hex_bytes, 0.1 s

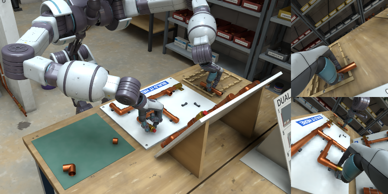R 56 771 890, 6 100 -8, 82 -1 57, 10, tips 22 36 153, 24 77 155, 9 56 79. L 386 776 1231, 0 100 0, -72 0 -69, 6, tips 22 -39 153, 24 -75 155, 9 -55 79. Base. Camera 1607, 2 57 82, 100 -4 0

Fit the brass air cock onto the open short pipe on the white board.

8197FE8008078537FFFFF800800800800800800800800800800800800800800800FFF800800800800800800800800800800800800
